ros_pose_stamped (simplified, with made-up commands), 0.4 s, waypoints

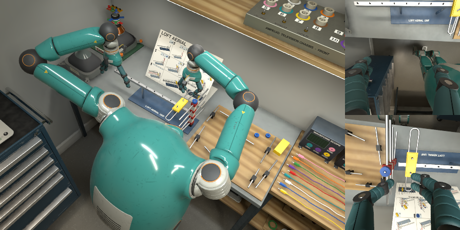R 437 115 241, 1 1 -100, -16 99 1, 35, tips 0 -27 145, 12 26 146, -12 25 146. L 215 377 334, 0 0 -100, 0 -100 0, 126, tips 0 75 145, 12 -74 147, -12 -74 147. Base. Camera -361 -315 1186, 52 34 -78, 60 -80 6
right_pose: {position: {x: 0.4371, y: 0.1146, z: 0.2405}, orientation: {x: -0.078, y: 0.997, z: 0.005, w: 0.003}}
right_gripper: {position: 0.0349}
right_thumb: {thumb_x: 0.0000, thumb_y: -0.0266, thumb_z: 0.1451}
right_index: {index_x: 0.0115, index_y: 0.0257, index_z: 0.1462}
right_middle: {middle_x: -0.0115, middle_y: 0.0252, middle_z: 0.1463}
left_pose: {position: {x: 0.2147, y: 0.3774, z: 0.3336}, orientation: {x: -1.000, y: 0.000, z: 0.000, w: 0.000}}
left_gripper: {position: 0.1261}
left_thumb: {thumb_x: 0.0000, thumb_y: 0.0751, thumb_z: 0.1454}
left_index: {index_x: 0.0115, index_y: -0.0740, index_z: 0.1466}
left_middle: {middle_x: -0.0115, middle_y: -0.0740, middle_z: 0.1466}
base: {forward: 0.0000, left: 0.0000, turn_left: 0.000}

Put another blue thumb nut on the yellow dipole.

right_pose: {position: {x: 0.4772, y: 0.0251, z: 0.2357}, orientation: {x: -0.215, y: 0.977, z: 0.003, w: 0.006}}
right_gripper: {position: 0.0287}
right_thumb: {thumb_x: 0.0000, thumb_y: -0.0254, thumb_z: 0.1456}
right_index: {index_x: 0.0115, index_y: 0.0241, index_z: 0.1467}
right_middle: {middle_x: -0.0115, middle_y: 0.0241, middle_z: 0.1468}
left_pose: {position: {x: 0.2149, y: 0.3771, z: 0.3334}, orientation: {x: -1.000, y: 0.000, z: 0.001, w: 0.001}}
base: {forward: 0.0001, left: 0.0001, turn_left: 0.000}
